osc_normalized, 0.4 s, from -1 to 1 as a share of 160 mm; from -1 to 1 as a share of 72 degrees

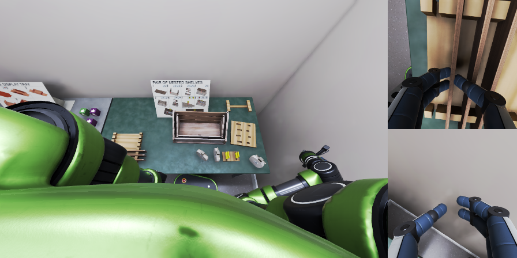R 369 -573 270, 34 -72 -61, -66 -64 39, 16, tips 0 -17 145, 12 16 146, -12 16 146. L 163 548 44, -4 -1 -100, 97 22 -4, 1, tips 0 9 144, 12 -9 146, -12 -9 146. Base. Camera 91 14 941, 41 9 -91, 21 -98 0

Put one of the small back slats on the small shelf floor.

[0.000, 0.000, 0.000, 0.000, 0.000, 0.000, 0.75, 0.000, 0.000, 0.000, 0.000, 0.000, 0.000, 0.000, 0.000, 0.000, 0.003, 0.001, 0.290, 0.000, 0.000, 0.000, 1.00, 0.000, 0.000, 0.000, 0.000, 0.000, 0.000, 0.000, 0.000, 0.000, 0.000, 0.000, 0.000]
